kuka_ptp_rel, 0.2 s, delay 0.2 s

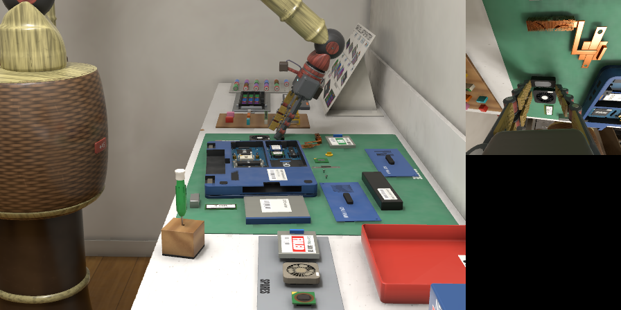R joints -26 65 15 50 11 77 4, 598 335 35, -48 -2 -88, 26 -96 -12, 50. Torso joints 299. Base. Camera 939 -1521 511, -24 93 -28, 97 25 -1

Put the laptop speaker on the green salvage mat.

PTP_REL {A1 0.04, A2 0.06, A3 -0.03, A4 -0.05, A5 -0.01, A6 0.04, A7 -0.03}
GRIP(65.1)
